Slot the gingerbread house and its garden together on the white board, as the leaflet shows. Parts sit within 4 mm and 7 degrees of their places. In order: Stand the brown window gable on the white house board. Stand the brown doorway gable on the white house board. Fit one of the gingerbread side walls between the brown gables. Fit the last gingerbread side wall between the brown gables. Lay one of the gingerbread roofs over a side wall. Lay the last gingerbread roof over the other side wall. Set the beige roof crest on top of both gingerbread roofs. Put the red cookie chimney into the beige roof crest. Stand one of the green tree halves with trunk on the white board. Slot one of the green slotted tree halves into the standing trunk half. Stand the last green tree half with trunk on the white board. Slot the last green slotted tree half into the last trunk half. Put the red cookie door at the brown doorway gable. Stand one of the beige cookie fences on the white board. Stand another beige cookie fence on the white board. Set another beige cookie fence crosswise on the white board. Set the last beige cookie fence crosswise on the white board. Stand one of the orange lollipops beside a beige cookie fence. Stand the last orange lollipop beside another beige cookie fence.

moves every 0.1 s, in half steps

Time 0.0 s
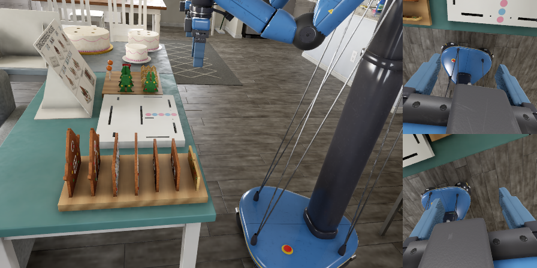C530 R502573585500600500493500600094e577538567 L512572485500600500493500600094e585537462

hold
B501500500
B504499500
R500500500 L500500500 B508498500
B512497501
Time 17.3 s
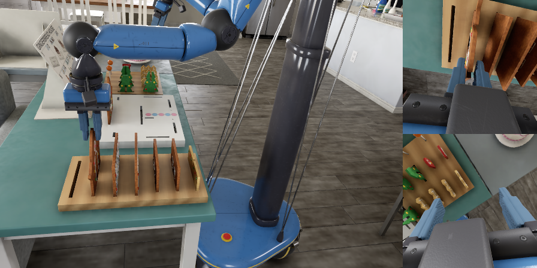C530 R464578619471594517523490597094e547549572 L451602410500600500598500518018e524538443

hold
hold
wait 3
L501486502
L501472502
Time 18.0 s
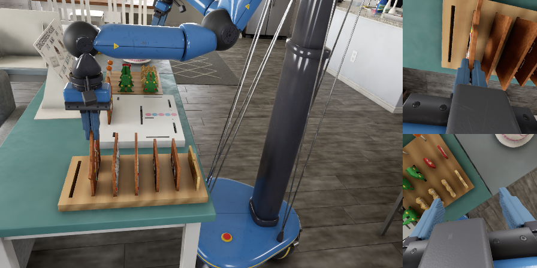C530 R464578619471594517523490597094e547549572 L451601410500600500598500518007e524538443

L500458500
L501448504
L501452525500502500500
L501462551501504502500
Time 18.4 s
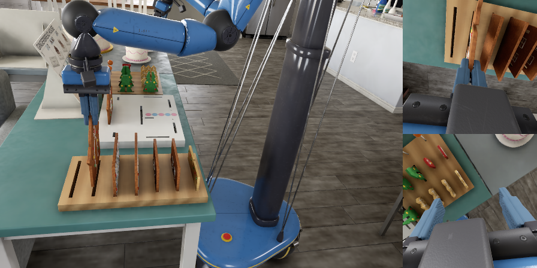C530 R464578619471594517523490597094e547549572 L451591412500600500598500517007e525539444

L499474575501506502500
L499480591501508502500
L501488603500508500500
L504492608501506502500
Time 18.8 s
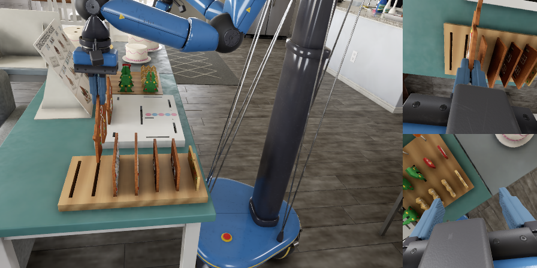C530 R464578619471594517523490597094e547549572 L451587431498600500599502512007e528542451

L506496609501506502500
L506500609501504502500
L511504610
L514506608
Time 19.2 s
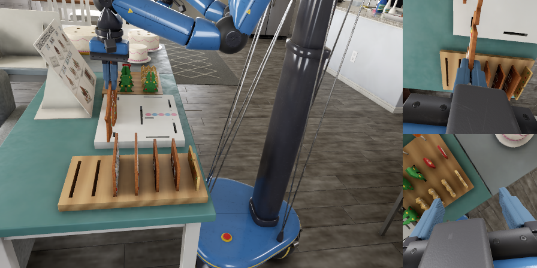C530 R464578619471594517523490597094e547549572 L453587456497600500600503509007e533544459

L518508607502498499500
L524512606502496499500
L530514604501494497500
L532514603501492497500
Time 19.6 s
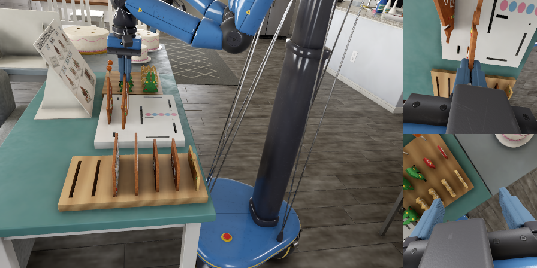C530 R464578619471594517523490597094e547549572 L458589479498600500599502512007e537545465

L531516595501492497500
L529518585501494497500
L524518568501496497500
L518516551501496497500
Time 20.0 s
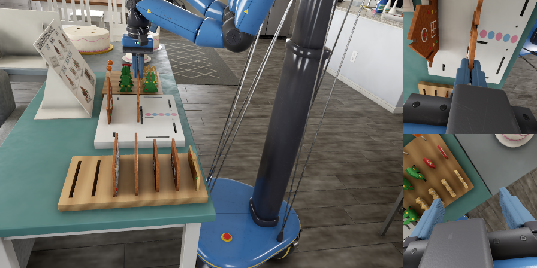C530 R464578619471594517523490597094e547549572 L464593498500600500599500517007e539545470

L509512529
L503508507
L500502500
hold
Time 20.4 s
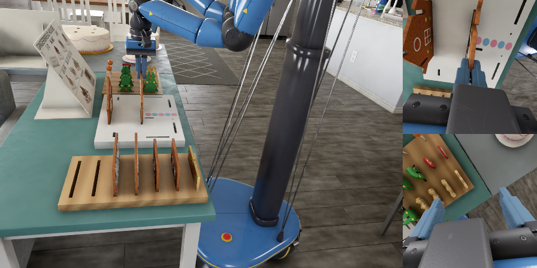C530 R464578619471594517523490597094e547549572 L465595502500600500598500518007e539545471

hold
hold
L500502500
L500506500
L500508500
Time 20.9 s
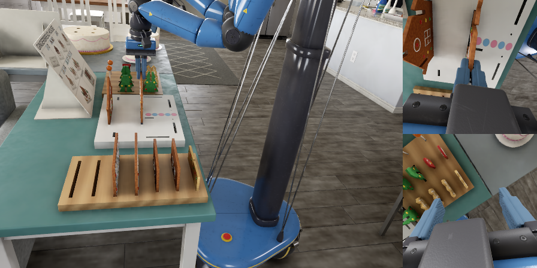C530 R464578619471594517523490597094e547549572 L465596502500600500598500518007e538545471

L500506500
L500504500
L502504499
L502504499
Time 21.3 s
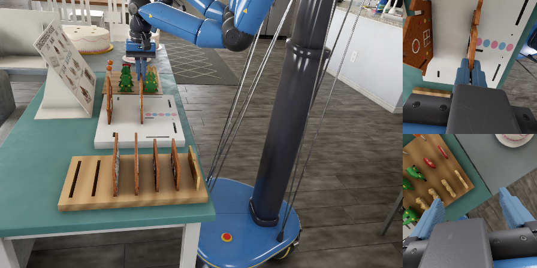C530 R464578619471594517523490597094e547549572 L465597502500600500598500518007e539545471

L500504500
L500506500
L500508500
L500510500
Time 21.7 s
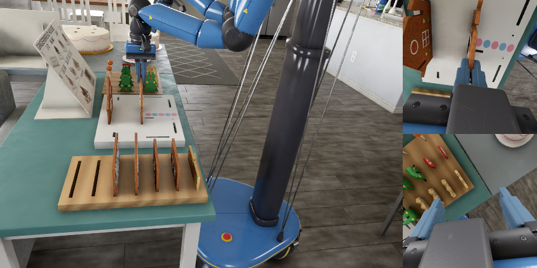C530 R464578619471594517523490597094e547549572 L465599502500600500598500518007e539545471

L500510500
L502510499
L502508499
L500504500
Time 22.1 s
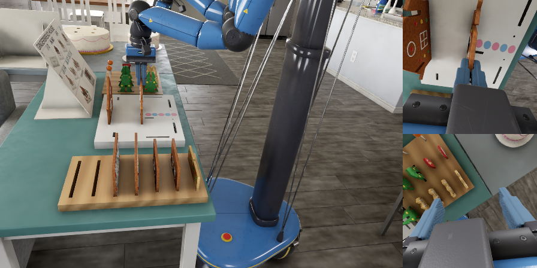C530 R464578619471594517523490597094e547549572 L465601502500600500598500518007e539545471

hold
hold
L500500500500500500519
hold
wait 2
